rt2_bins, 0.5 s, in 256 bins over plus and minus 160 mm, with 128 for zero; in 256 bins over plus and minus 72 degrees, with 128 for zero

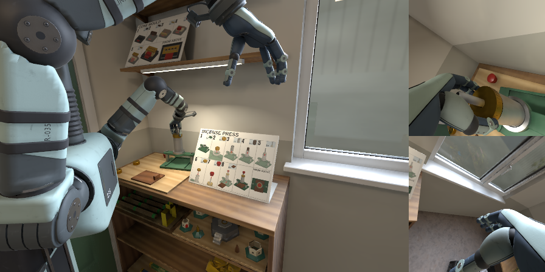R 475 -208 510, 0 0 -100, 100 0 0, 81, tips 13 -10 103, 18 89 104, 3 90 105, -11 90 102. L 380 574 218, 0 -1 -100, 44 -90 1, 50, tips 14 -8 105, 20 -72 105, 5 -71 105, -9 -34 53. Base. Camera 297 -560 507, 21 94 -26, 97 -23 -5

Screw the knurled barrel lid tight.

0 128 128 128 128 128 128 0 128 128 128 128 128 128 128 128 128 128 128 128 129 130 129 129 127 31 143 127 128 127 128 129 127 128 130 127 128 128 126 128 128 128
